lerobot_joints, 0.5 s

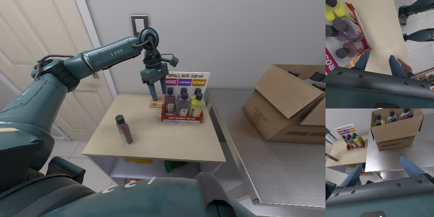R joints 97 132 -53 115 -44 83 -26, 225 -468 410, 74 34 -59, 40 -92 -3, 110. L joints 91 44 -76 94 -78 98 -55, 473 175 230, -7 -21 -98, -95 31 0, 56. Torso joints 374. Base. Head 20 42. Camera 108 28 508, 69 25 -67, 34 -94 0
{"right_j1.pos": 97.1, "right_j2.pos": 132.2, "right_j3.pos": -53.5, "right_j4.pos": 115.4, "right_j5.pos": -44.4, "right_j6.pos": 82.9, "right_j7.pos": -25.8, "right_grip.pos": 100, "left_j1.pos": 90.8, "left_j2.pos": 43.7, "left_j3.pos": -75.9, "left_j4.pos": 93.9, "left_j5.pos": -77.7, "left_j6.pos": 97.6, "left_j7.pos": -55.2, "left_grip.pos": 51, "t1.pos": 374.0, "forward.pos": 0.0, "left.pos": 0.0, "turn_left.pos": 0.0, "pan.pos": 19.9, "tilt.pos": 42.4}

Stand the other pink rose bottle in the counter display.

{"right_j1.pos": 97.1, "right_j2.pos": 132.2, "right_j3.pos": -53.4, "right_j4.pos": 115.4, "right_j5.pos": -44.5, "right_j6.pos": 82.9, "right_j7.pos": -25.8, "right_grip.pos": 100, "left_j1.pos": 86.7, "left_j2.pos": 64.4, "left_j3.pos": -72.3, "left_j4.pos": 112.3, "left_j5.pos": -74.1, "left_j6.pos": 90.1, "left_j7.pos": -38.0, "left_grip.pos": 51, "t1.pos": 374.0, "forward.pos": -0.1, "left.pos": 0.2, "turn_left.pos": 0.0, "pan.pos": 20.0, "tilt.pos": 42.4}
